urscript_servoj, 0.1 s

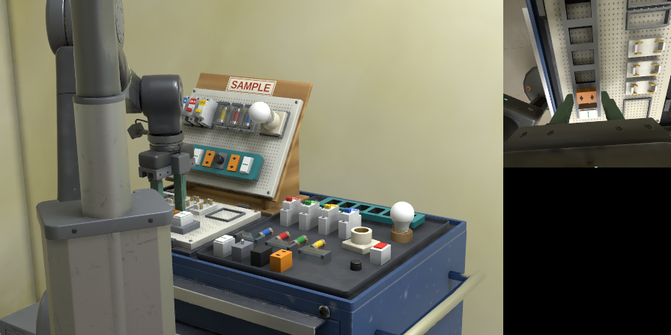R joints 21 26 83 0 71 -54, 474 -233 60, 0 0 -100, 54 -84 0, 50. Torso joints 421. Base. Camera -986 140 547, 90 -34 -26, -36 -93 -2
servoj([0.3736, 0.4539, 1.4506, -0.0012, 1.2322, -0.9464])
rq_move(140)
set_torso([0.421])
set_base([0.000, 0.000, 0.0000])

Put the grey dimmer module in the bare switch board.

servoj([0.4004, 0.4056, 1.4359, -0.0009, 1.2955, -0.9732])
